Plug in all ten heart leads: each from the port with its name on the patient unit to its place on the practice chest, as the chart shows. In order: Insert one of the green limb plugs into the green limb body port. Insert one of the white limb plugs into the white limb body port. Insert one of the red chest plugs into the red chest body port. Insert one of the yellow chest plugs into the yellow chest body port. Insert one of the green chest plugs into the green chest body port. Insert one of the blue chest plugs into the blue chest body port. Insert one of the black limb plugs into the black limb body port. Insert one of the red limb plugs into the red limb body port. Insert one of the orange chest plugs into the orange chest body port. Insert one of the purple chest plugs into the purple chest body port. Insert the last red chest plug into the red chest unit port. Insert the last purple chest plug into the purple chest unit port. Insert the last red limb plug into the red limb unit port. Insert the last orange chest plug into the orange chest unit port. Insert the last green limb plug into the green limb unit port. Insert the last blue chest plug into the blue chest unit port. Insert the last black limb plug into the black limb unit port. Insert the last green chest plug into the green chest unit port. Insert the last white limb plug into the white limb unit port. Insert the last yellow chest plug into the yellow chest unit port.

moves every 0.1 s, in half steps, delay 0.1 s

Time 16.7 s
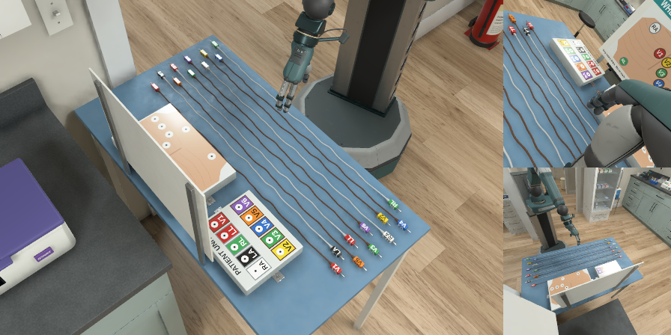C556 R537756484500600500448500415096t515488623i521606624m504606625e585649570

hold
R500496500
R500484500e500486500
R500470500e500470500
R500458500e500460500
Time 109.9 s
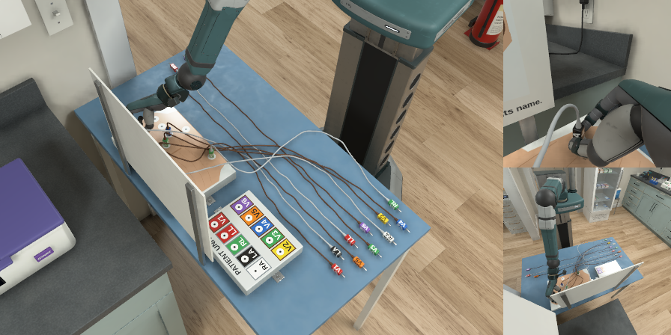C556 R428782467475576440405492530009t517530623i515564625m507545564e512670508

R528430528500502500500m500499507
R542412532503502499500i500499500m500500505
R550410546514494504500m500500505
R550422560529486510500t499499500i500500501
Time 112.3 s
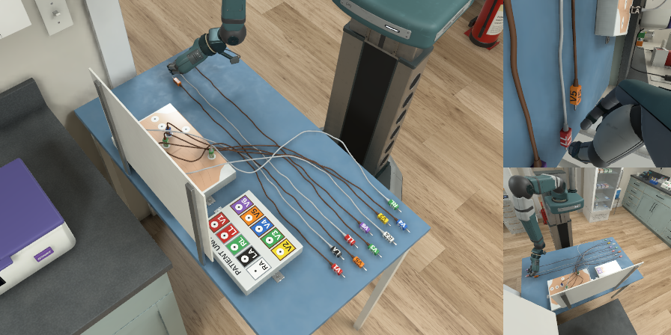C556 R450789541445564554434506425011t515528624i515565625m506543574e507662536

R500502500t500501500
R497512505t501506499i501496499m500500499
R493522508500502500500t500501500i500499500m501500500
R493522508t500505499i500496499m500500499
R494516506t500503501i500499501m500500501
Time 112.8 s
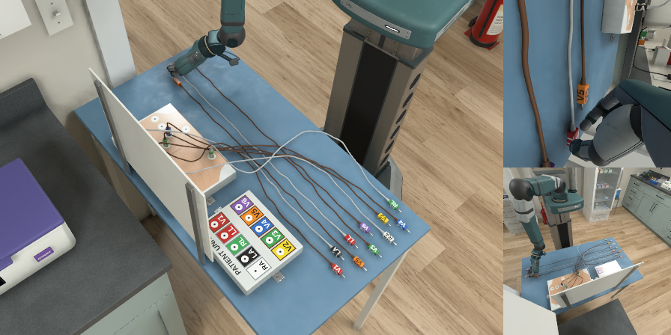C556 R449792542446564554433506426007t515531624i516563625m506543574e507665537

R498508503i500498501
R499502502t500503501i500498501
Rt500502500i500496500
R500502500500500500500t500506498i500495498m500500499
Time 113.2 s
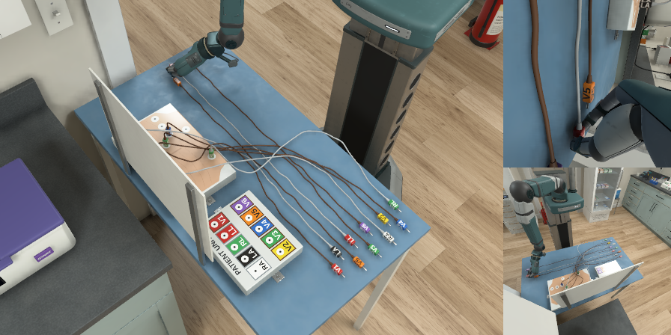C556 R448793543446564554433506426003t515534625i516561626m506543574e506667538

Rt500510497i501491497m500500497
Rt500508498i501493498
Rt501508498i501493498m500500497
Rm500500497
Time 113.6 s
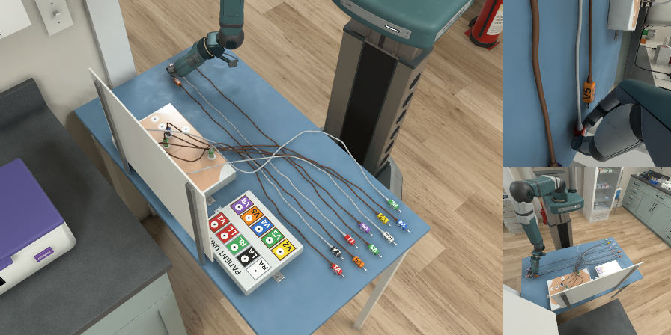C556 R448793543446564554433506426001t515536624i516560625m506543572e506668537

Rm500500497
Rm500500497
R500496500t501509497i501491497m500500497
R501478498496502500500t502511497i502490497m500500497
R504454493491504499500t501507498i501494498m500500497
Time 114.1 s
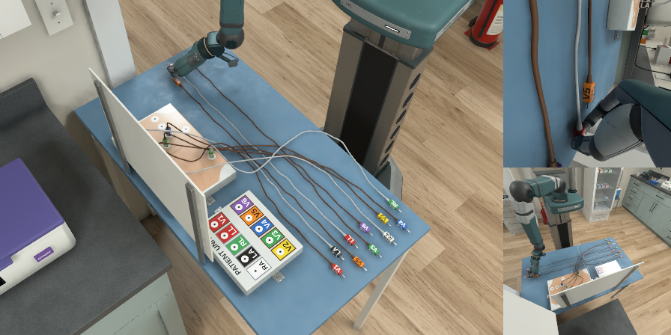C556 R448793543446564554433506426000t515536624i516560625m506544568e506667538

R508428482484508500500m500500497
R512412468472512500500t501506498
R517418443457518498500t501507498i501493498m500501498
R522434420445522495500t501509497i501491497
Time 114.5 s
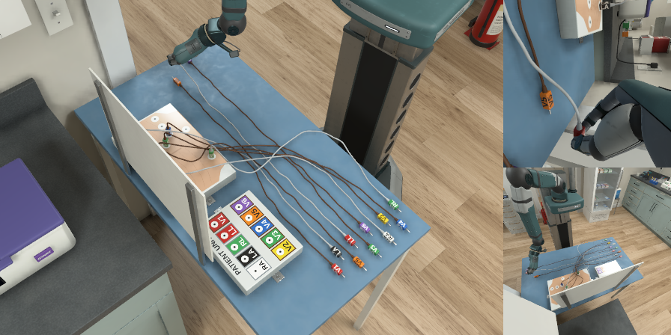C556 R451777537450573547427494432001t515536624i516560625m506544565e510653536

R526452409439524494500t502512496i502489497
R530462406437526493500t502514495i502487496m500500499
R533470408438526491500t502516494i502485494
R538474409437526488500t502516494i502484494
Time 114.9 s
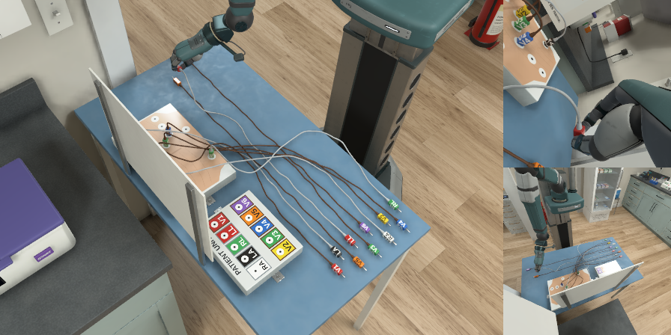C556 R458767514462592513414470459000t515537624i516560625m506545563e518639525

R541476411439526485500t502515494
R544478414440524483500t502516494
R541484419440526483500
R533490424439528481500t502517494i503484494
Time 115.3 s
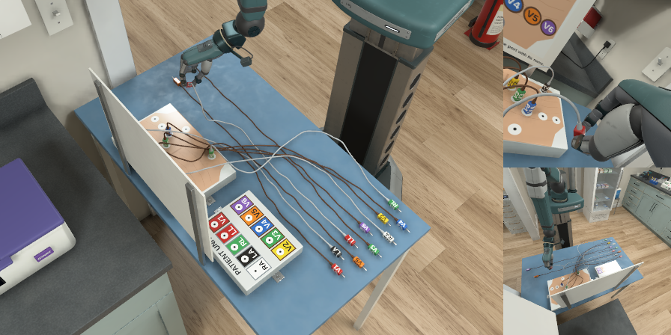C556 R468762494472593476405469491000t515537624i516559625m506545563e522636517

R516504430441528479500
R496520440444530481500i503483494
R470546457454528484500
R457568475466522487500
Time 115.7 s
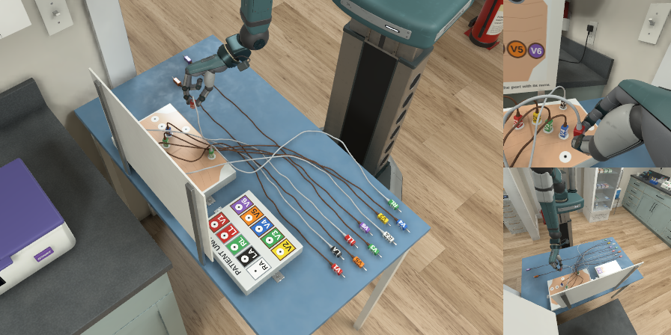C556 R467766480476580445403486522000t515537624i516559625m506545563e520643511

R469566489482514492500
R489550498t502516494i502485494
R498526503t502515495
R501508503t502510497i501491497
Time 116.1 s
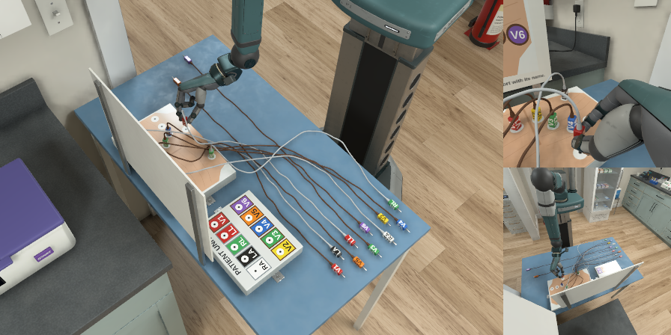C556 R463777478476577440404492529000t515537624i516559625m506545563e516653509

R499500502t502506498i501494498
hold
Rt501507498
Rt501508498i501493498
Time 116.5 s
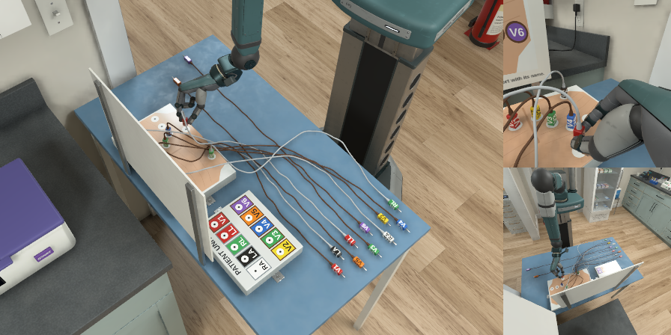C556 R463777479476577440405492529001t516536624i516560625m506545563e515654509

hold
R499500502
hold
hold
hold
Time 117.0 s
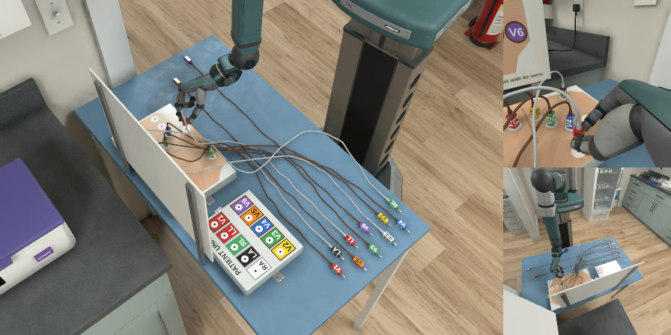C556 R463777479476577441405492529001t516536624i516560625m506545563e515654509

R500502500499500502500
R498506499
R498510499
R500512500
R502512501t501510497i502490497
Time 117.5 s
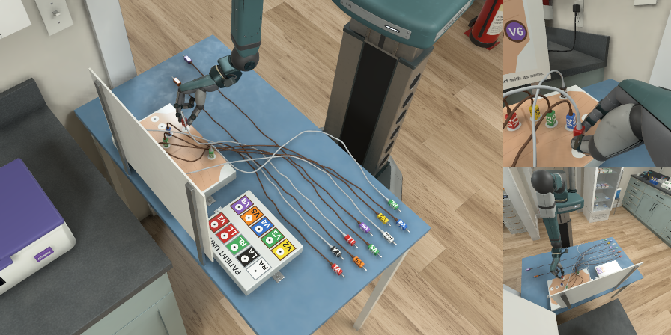C556 R463778479475576440405491529001t516536624i516560625m506545563e515656509

R500510500t502516494i503485494m500500501
R500510500t502518493i503482493
R503512499t502522491i503479491m500501500
R503514499t502527488i504473488
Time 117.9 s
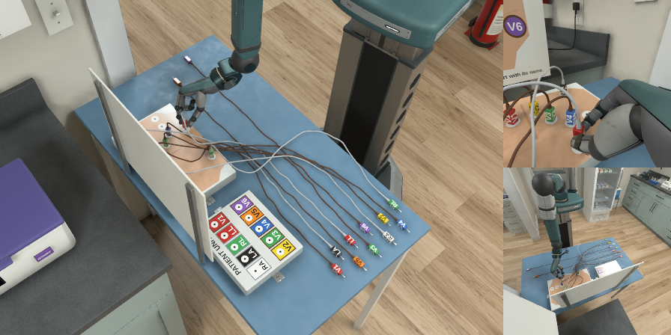C556 R463780479475576440405491529000t516537624i516559625m506545564e514658509

R501514498t503530485i506470485
R503514499t504533482i507467482
R503516499t504536480i507464479
R503520499
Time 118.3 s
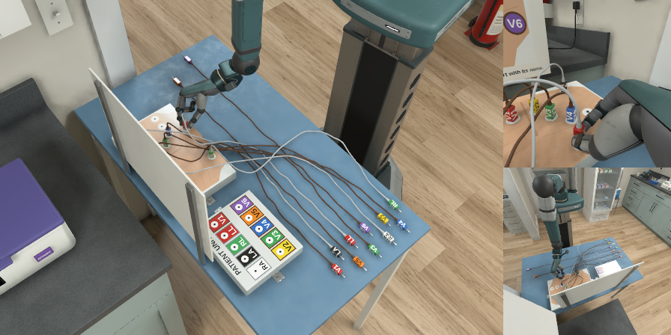C556 R463782479474576440405491529000t516538624i516559625m506545563e514659508

R503520499
R501520498
hold
hold
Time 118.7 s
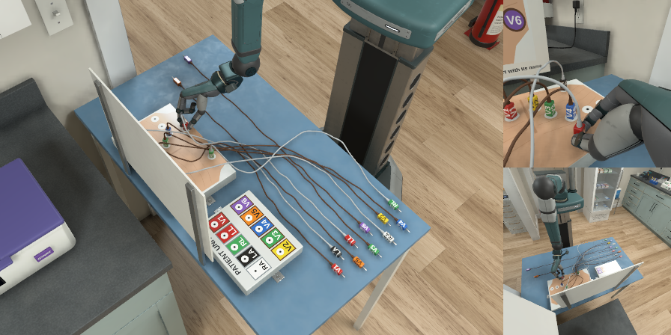C556 R463783479474576440405490529000t517539623i516560625m506545563e514661508

hold
R503506499t500518492i503480492
R503500499t499500500i500499500
R501500498t500498500i500502500
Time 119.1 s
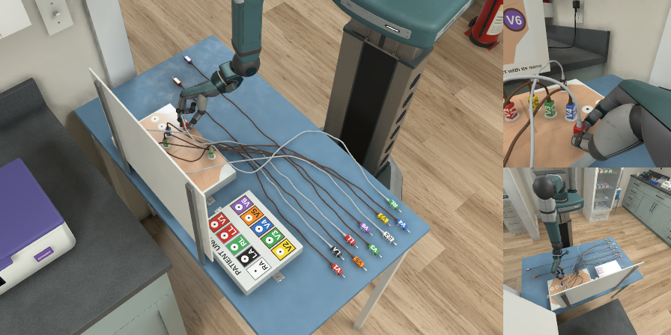C556 R463783479474576440405491529000t517539623i516560625m506545563e514661508

R503500499t501496500i501504500
hold
R502496501
R506478510500502500500t500498500
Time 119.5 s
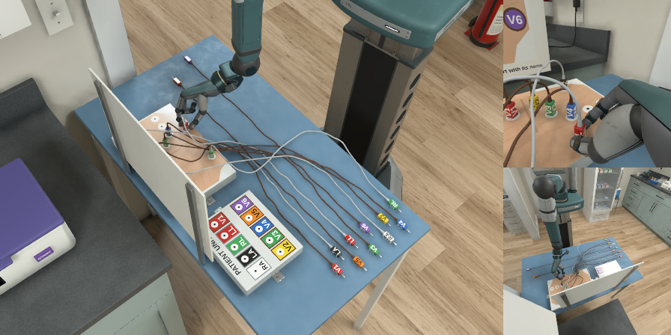C556 R464783479475576440405491528005t517535623i516565625m506545563e514660508

R513458522500504500500t500499500
R526432527
R538412530502502501500t499497500i499499500m500499502
R538412534515494506500t499496501i499498500m500498506
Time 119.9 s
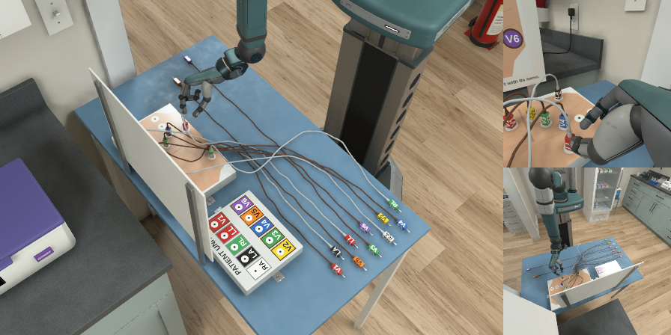C556 R468772484474576441405491530006t517534623i516565625m506545563e516651511

R531424537532484509500t498495501i499500500m500498507
R514452536544476512500m500499506
R496480535552470514500m500501504
R484498535556468515500m500501503
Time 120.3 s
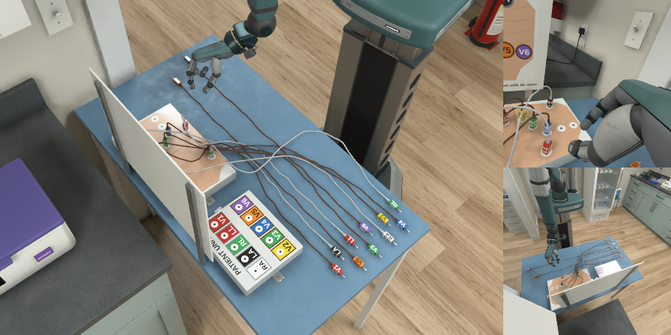C556 R473758493474587458403477513010t516529624i515565625m507543570e523634516

R481506535556466515500m500500502
R481510533556466515500m500500502
R480512534556466515500
R480518537556466512500m500500502
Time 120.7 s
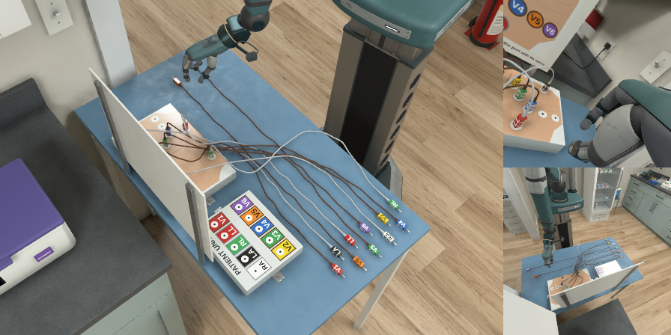C556 R468760501470595491408469476010t516529624i515565625m507544573e524632520

R480522537556466512500
R479526539556466512500
R480532542557466510500
R475544546557466510500
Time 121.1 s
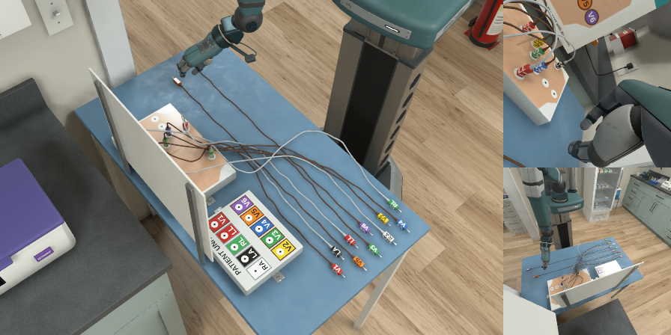C556 R463766512458587525424481438010t516529624i515565625m507544574e519637523

R472558548555468509500
R470576547545474506500
R470586543534482506500
R475574534523490504500
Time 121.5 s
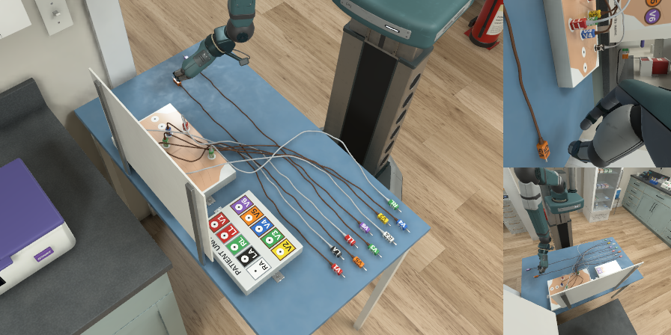C556 R457779522448574542437500422010t516529624i515565625m507544574e513648525

R482552522513494501500
R493526512506498501500
hold
hold
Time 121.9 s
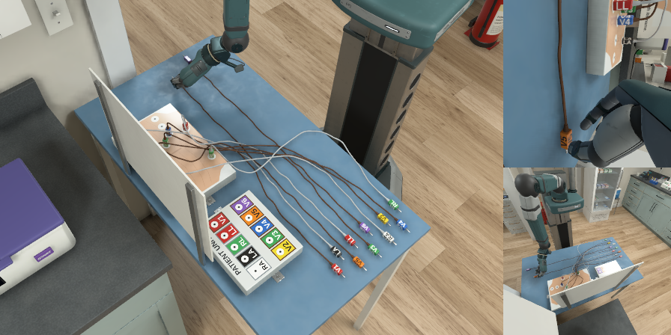C556 R453789526445569547440506420010t516529624i515565625m507544574e509660528

hold
R495512504t500501500i500499500
R492524509500502500500
R494522510t500505499i500495499m500500499
R496514507498502499500t499504500i500496500m499500500
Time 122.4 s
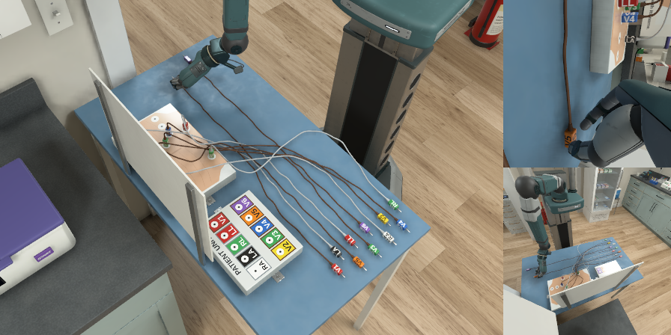C556 R453791527445569547439506421010t516529624i515564625m507544574e508663528

R498510503t499500500i500499500
R499504502500500500500t500504499i500497499m500500499
Rt500503500i500496500m500500501
Rt501505499i501495499m500500499
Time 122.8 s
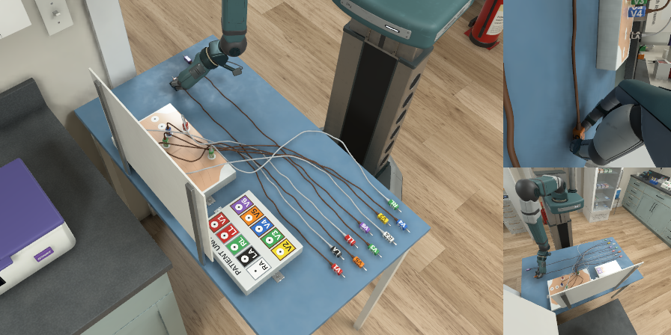C556 R452793528446570547439506421005t515532624i516561625m506543574e508665529

Rt501509497i502491497m500500497
Rt501511496i502489496
Rt501509497i501492497m500500497
Rt500507499i500494499m500500497
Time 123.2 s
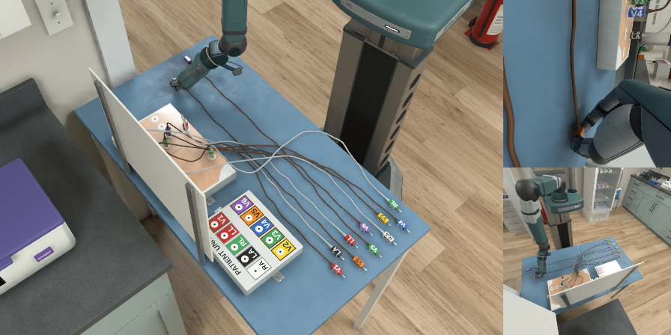C556 R452793528446569547439506421001t515535624i516558624m506544572e508665529

Rt501506499m500500497
Rm500500497
R500498500i501494498m500500497
R501478498497502501500
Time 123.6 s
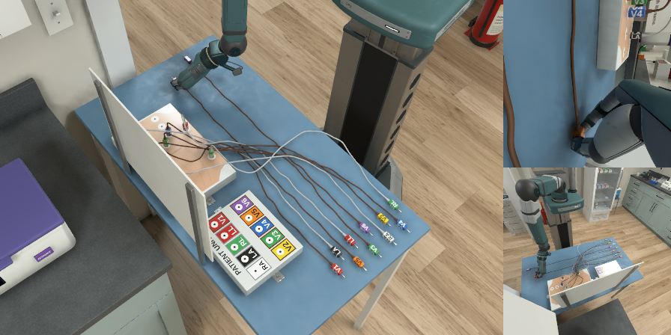C556 R452793528446569547439506421002t515534624i516558625m506544568e508665529

R503452495491506499500t501507498m500500497
R506426485480512498500
R509412473470518499500t501508498i501493498m500500497
R506422459458524496500m500501498
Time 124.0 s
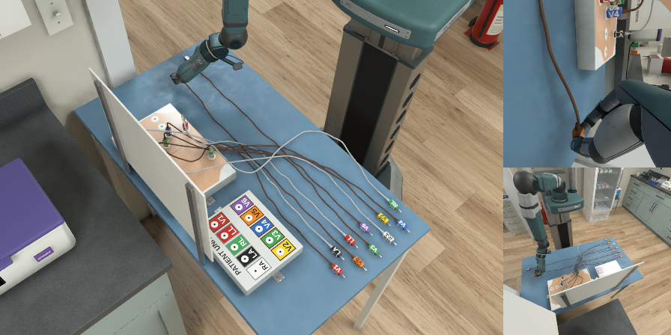C556 R453784526448573545435500424002t515534624i516558625m506544565e510655528

R501440447446530494500t502510497i502491497m500501498
R500456442441534493500t502511496i502489496
R502466441441532493500t502513495i502488495
R504470442440532492500t502515495i502486495
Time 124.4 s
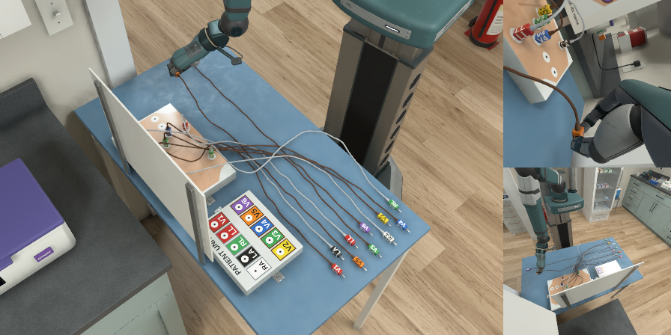C556 R454770515459588524420478444002t515535624i516558625m506545563e516642525

R505474440440532492500t502516494i502485494
R505480440441532490500
R504482442440530488500t503517494i503484494
R503486444440530488500i503484494
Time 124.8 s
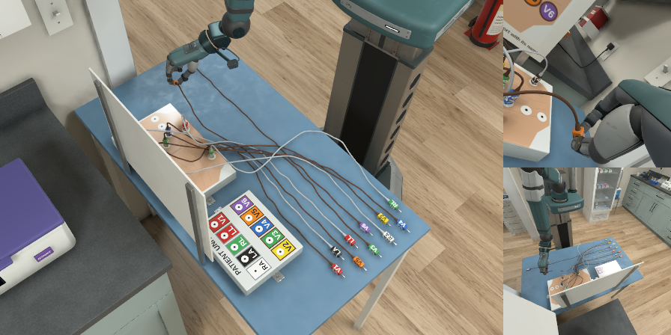C556 R456764499468594486407466484001t515536624i516558625m506545563e519639520

R499490443440530488500
R487502448440530488500
R473516451441530486500
R456542465452528488500
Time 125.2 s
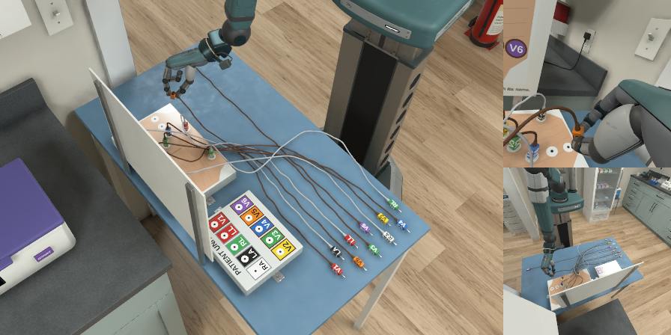C556 R455763488470585456405474515001t515536624i517558625m506545563e519642516

R449566479464522490500
R467566490480512495500
R489550498
R500526504
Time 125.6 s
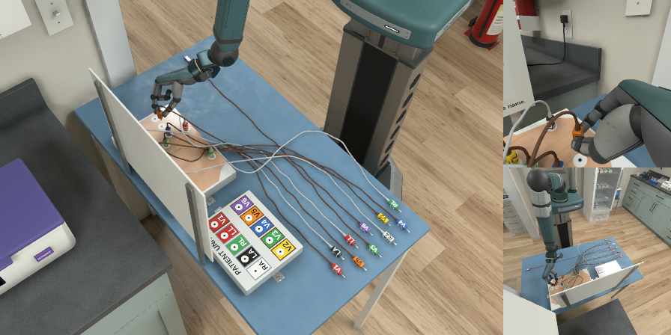C556 R446774481468573439407489536001t515536624i517558625m506545563e513656513

R500508504t503514496i501487495
R499500502500500500500t503508498i500492497
Rt503506498i500494498
hold
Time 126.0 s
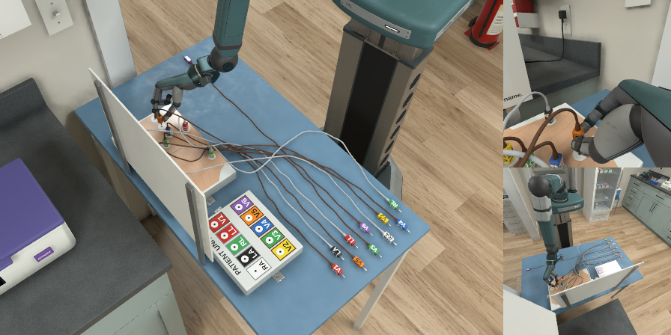C556 R446777481467572439407489536002t515535624i516558625m506545563e512660513

Rt502507498
Rt501509498i501492498
R499504502t502512496i502489496
R501510503498502499500t502513496
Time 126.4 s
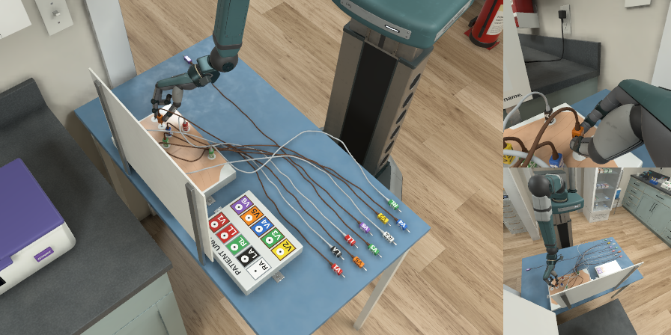C556 R446777481467572439407489536002t516534624i516558625m506545563e512660513

R502512501
R500512500500500500500t501511497
R500510500t502517494i502484494
R500508500t502518494i503483494
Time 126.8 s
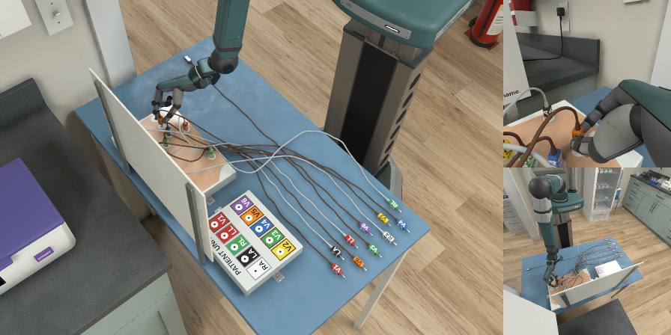C556 R446780481467572439408489537002t516535624i516558625m506545563e512662513

R500510500t502520493i503481493
R503514499t502524490i504477490
R503516499t503527488i505474487
R503516499t504530485i506470484
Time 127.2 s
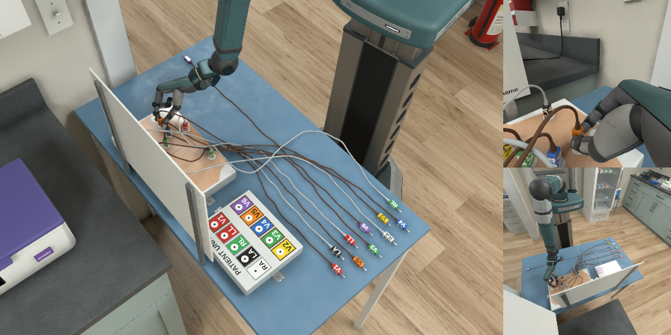C556 R446781482467572439408489537000t516536624i516558625m506545563e511663513

R503516499t504533483i506467481
R503518499t504536480i507464478
R501520498
R501522498t503535481
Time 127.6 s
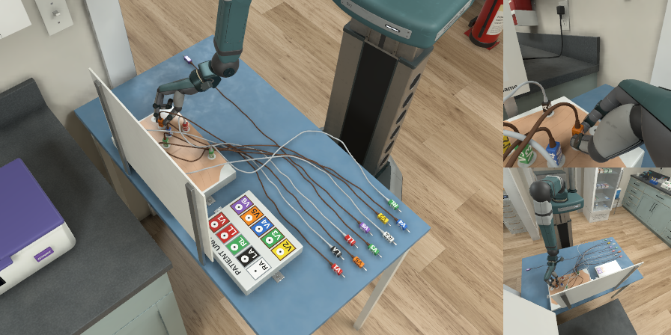C556 R446782482467571438408488537000t518538623i516558625m506545563e511666512

R501518498
hold
hold
R503506499t500525489i505473487
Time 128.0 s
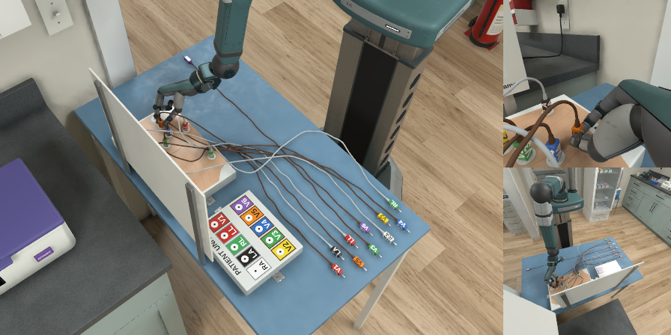C556 R446783482467571438408488537000t519538623i516558625m506545563e511666512

R503500499t500508497i501492497
R501500498t500499500i500501500
R501500498t501497500i500503500
Rt501495500i500504500
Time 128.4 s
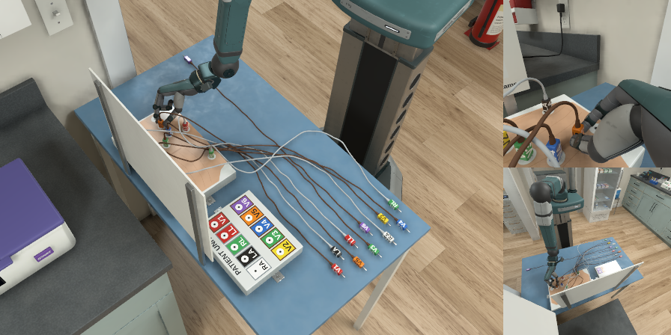C556 R446783481467572439408489536002t518536623i516561626m506545563e511665512

R502496501
R507478511500502500500t500497500
R516456524t499498500i499500500m500500502
R532430528500504500500t498498501m500499505
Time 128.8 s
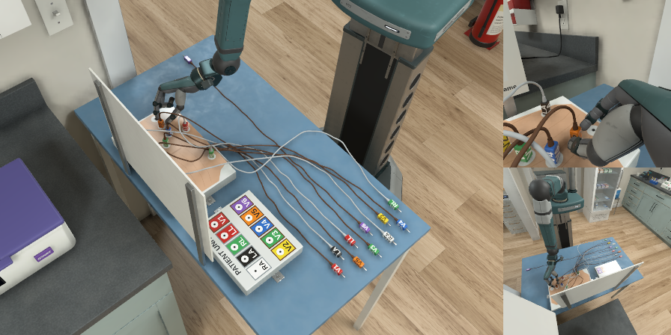C556 R448778484467572439408489537007t519532623i516564625m506545563e512660514

R546414532502502501500t497498501m500497506
R549416543518494506500m500499507
R545428554536486510500t498498500i500501500m500500504
R532456563549480511500m500500503
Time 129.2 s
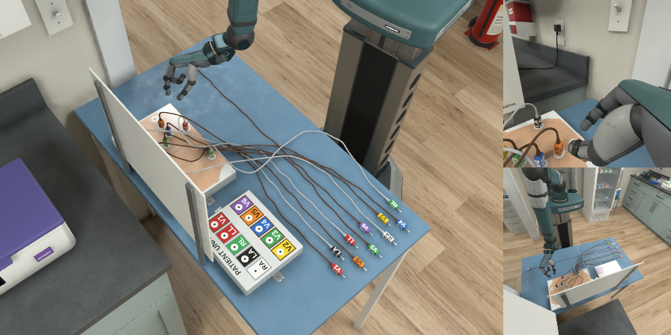C556 R457763492466576445408483534008t516530624i515564625m507543570e516645517

R519480569560476512500m500500502
R511498567563474512500m500500502
R508506565563472512500m500500502
R511510564562472509500m500500502
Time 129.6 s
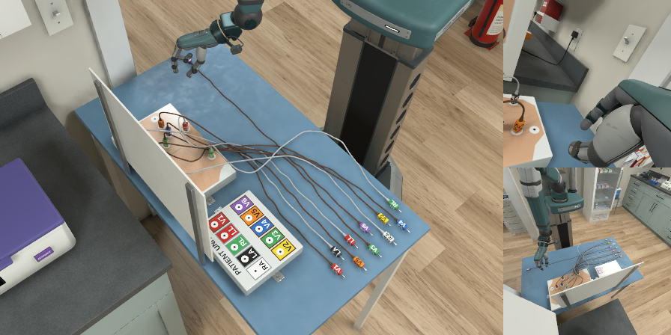C556 R461759508465591477406465505010t515529624i515565626m507543572e520636525

R511512564562472509500m500501502
R512518563563472507500
R512522563561472506500
R512526563562472504500
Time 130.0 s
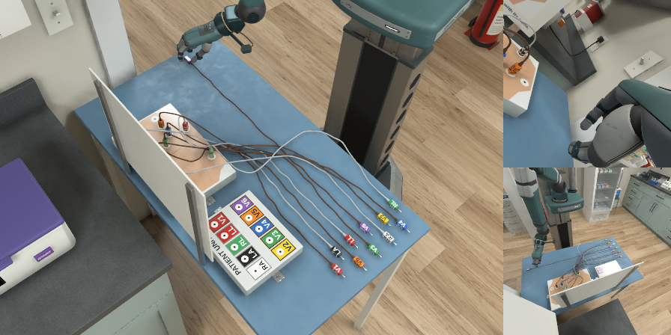C556 R463763523460591513412466468011t515529624i515565626m507543574e519636530

R512532565563472503500
R510542566563472503500
R504556565562474502500
R488576560551478500500
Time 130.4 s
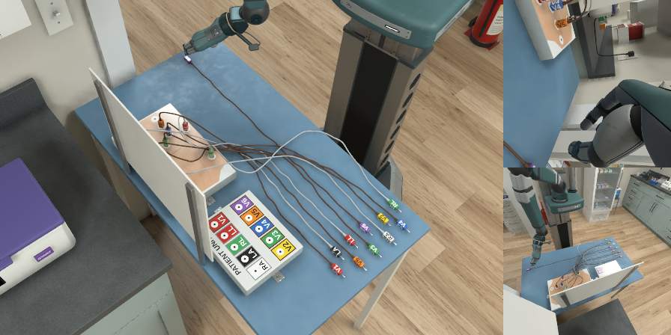C556 R465772540450573546424490435011t515529624i515565626m507544574e513645537

R477588551539484500500
R479576539526490499500
R485554526517494499500
R493526512
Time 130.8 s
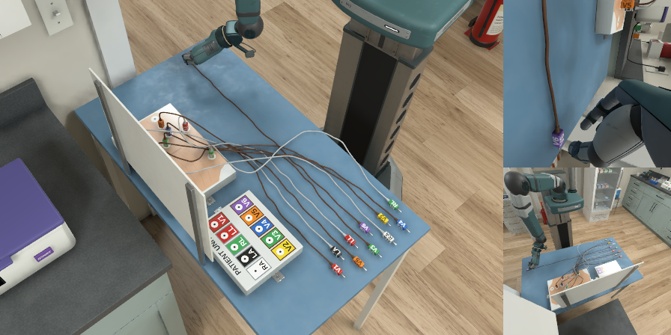C556 R461787549447563557430505429011t515529624i515565626m507544574e508660541

hold
hold
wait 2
R495512504500502500500t500501500i500499500
R492524509t499500500
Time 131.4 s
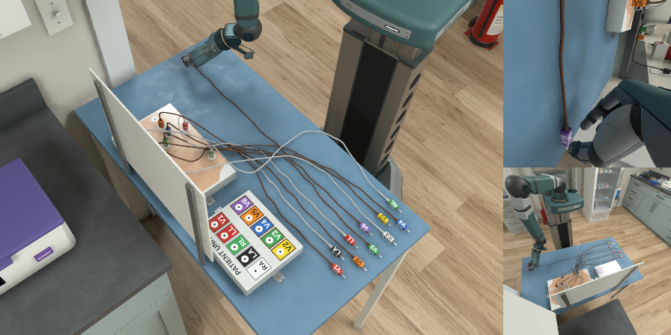C556 R460789550446562558430506428011t515529624i515565626m507544574e507663542

R493522508500502500500t500504499i501494498m500500499
R496516507t500504500i501495500m499500500
R498508503i500496500
R499504502
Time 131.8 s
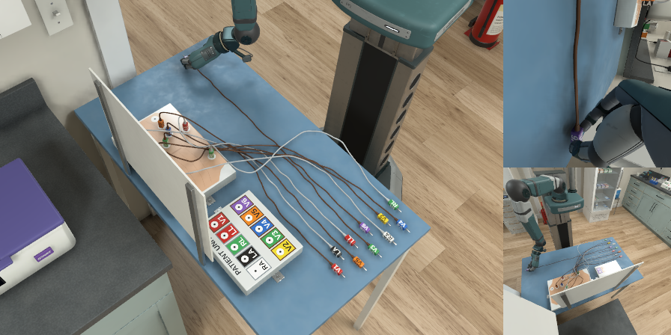C556 R459793551447562558429506429006t515531624i516561625m507544574e507667543

Rt500503500i500497500
Rt500503500
Rt500505499i501494498m500500499
Rt501511496i502488495m501500497
